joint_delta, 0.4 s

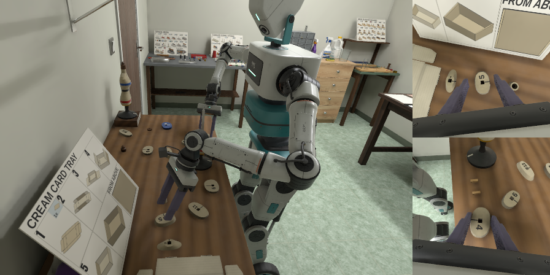R joints 80 74 -126 131 -119 25 -10, 300 -171 19, 17 53 -83, 95 -31 -1, 51. L joints 25 59 -33 107 -135 80 52, 498 397 57, 37 13 -92, 34 -94 0, 66. Torso joints 402. Base. Camera 472 1015 667, -13 -87 -48, -99 11 7

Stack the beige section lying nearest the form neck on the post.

R521517504520527521483491 L499501500501500500500500 B500500500
